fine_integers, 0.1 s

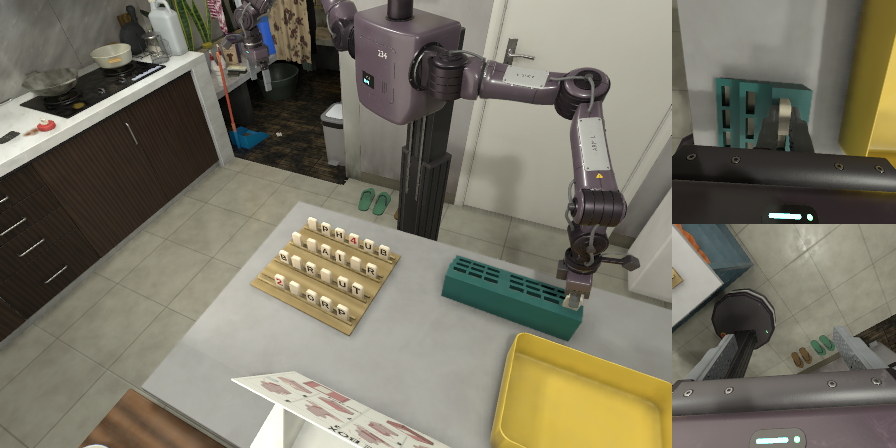R 354 -369 390, 0 0 -100, 0 -100 0, 110. L 83 727 125, -10 18 -98, 88 47 0, 11. Base. Camera 826 894 943, -36 -63 -69, -83 55 -6
35357,-36918,39010,-31415,11,33,11000,8264,72716,12503,-15196,-25433,-1528,1080,0,0,0

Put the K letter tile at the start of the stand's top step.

35344,-36896,39022,-31410,10,28,11000,8210,72705,12286,-15199,-25430,-1520,0,5,-8,-1
